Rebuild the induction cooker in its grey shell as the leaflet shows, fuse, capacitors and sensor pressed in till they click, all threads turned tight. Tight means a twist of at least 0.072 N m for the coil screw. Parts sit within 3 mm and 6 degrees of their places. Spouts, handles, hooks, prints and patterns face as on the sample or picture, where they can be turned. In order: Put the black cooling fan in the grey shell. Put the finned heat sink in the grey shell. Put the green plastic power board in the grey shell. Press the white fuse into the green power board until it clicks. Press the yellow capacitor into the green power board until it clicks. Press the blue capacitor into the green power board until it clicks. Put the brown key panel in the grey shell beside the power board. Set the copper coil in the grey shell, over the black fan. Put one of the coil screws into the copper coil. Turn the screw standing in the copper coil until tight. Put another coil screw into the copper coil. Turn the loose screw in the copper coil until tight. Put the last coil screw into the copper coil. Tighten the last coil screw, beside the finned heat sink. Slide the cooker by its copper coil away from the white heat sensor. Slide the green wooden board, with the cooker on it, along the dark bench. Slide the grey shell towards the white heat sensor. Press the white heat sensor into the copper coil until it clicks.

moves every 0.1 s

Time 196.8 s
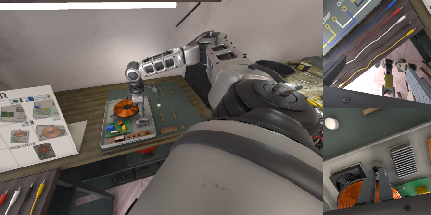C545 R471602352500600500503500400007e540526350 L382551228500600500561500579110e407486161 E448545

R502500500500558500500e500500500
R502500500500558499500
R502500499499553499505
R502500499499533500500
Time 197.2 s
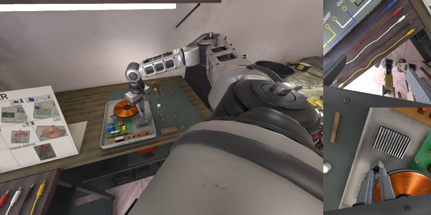C545 R471603352500600500431500428012e540528350 L382552228500600500561500579110e407487161 E448545

R502500499500512500500
hold
R500500500500496499500
R500499500500477499500e498496500 Le501500500
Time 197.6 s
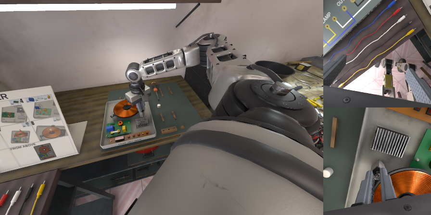C545 R471603352500600500432500426012e540528350 L382552228500600500561500579110e407487161 E448545

R499498500500456500500
R499498500500447500500
R500499500499446500500
R500500500499446500500e500497500 Le500501500
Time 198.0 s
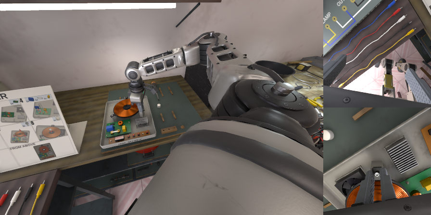C545 R471602352500600500504500400012e540527350 L382551228500600500561500579110e407486161 E448545

R500500500500446500500
R500499500500446500500
R501500500500446500500
R500501500500446500500e499499500
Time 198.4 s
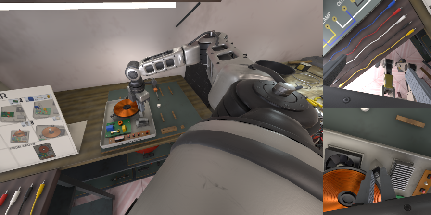C545 R471602352500600500569500428012e540526350 L382551228500600500561500579110e407486161 E448545

R500500500500446500500
R499499500500446500500
R500500500500446500500e500499500
R500500500500446500500 Le499503499
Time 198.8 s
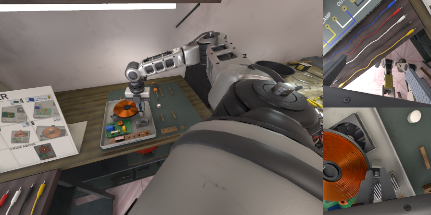C545 R471602352500600500599500511012e540527350 L382552228500600500561500579110e407487161 E448545

R500500500500446500500e499499500
R500500500500445500500
R500500500500445501500
R501502500499446500500e500499500 Le501500500
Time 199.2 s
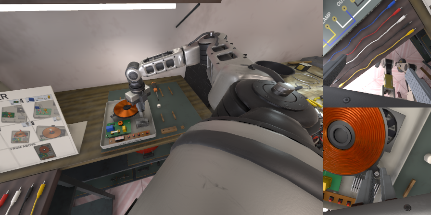C545 R471602352500600500559500581012e540527350 L382552228500600500561500579110e407487161 E448545

R500502500500450500500
R499501500500469500500
R500501500500489500500
hold
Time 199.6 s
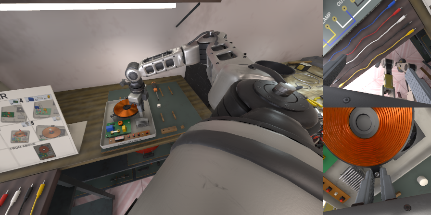C545 R471603352500600500524500597012e540526350 L382551228500600500561500579110e407487161 E448545

hold
R500500500500500500497
hold
R500500500500500500497
hold
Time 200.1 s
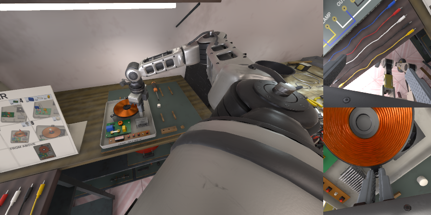C545 R471603352500600500524500597008e540526350 L382551228500600500561500579110e407487161 E448545

R500500500500504500500
R500500500500523500500
R501500500500543500500
R501500500500553500500e500498500 Le500501500
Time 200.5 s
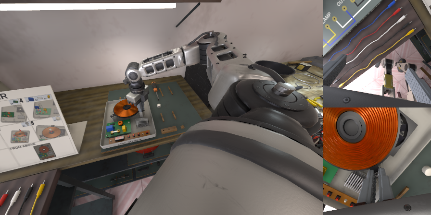C545 R471603352500600500555500583008e540527350 L382551228500600500561500579110e407487161 E448545

R501500500500554500500
R501500500500554500500
R501500500500554500500
R501500500500555500500e499500500
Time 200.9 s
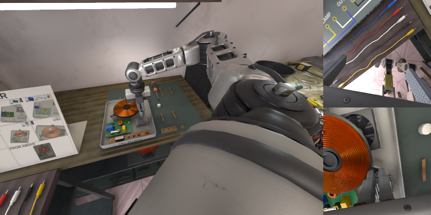C545 R471602351500600500596500527008e540527350 L382551228500600500561500579110e407487161 E448545

R501500500500555500500
R501500500500555500500
R502500500500555500500e501498499
R502500500500554500500
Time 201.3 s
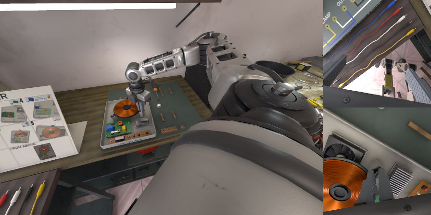C545 R471603351500600500579501439008e540526350 L382552227500600500561500579110e407487161 E448545

R502500500500555499500
R501500502500556500500
R501500501500556500500e501500500
R501500501500555500500
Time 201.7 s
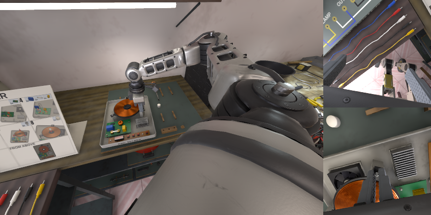C545 R471603351500600500509500400008e541527350 L382551228500600500561500579110e407487161 E448545

R501500501500555499500
R501500501500555499500e499498500 Le501500500
R501500500500551500505
R501500500500531500500
